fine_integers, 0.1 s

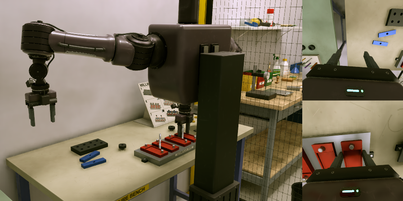R 360 -356 895, 0 1 -100, 8 -100 -1, 59. L 464 392 1103, 0 0 -100, -1 -100 0, 72. Base. Camera -705 873 1500, 71 -66 -25, -67 -74 1
36003,-35604,89453,-31339,-1202,-81,5872,46396,39212,110308,31392,-86,-37,7173,0,0,0

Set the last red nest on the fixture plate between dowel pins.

35992,-35606,89497,-31347,-1196,-63,7172,46374,39223,110305,31390,-85,-38,7173,-18,7,4
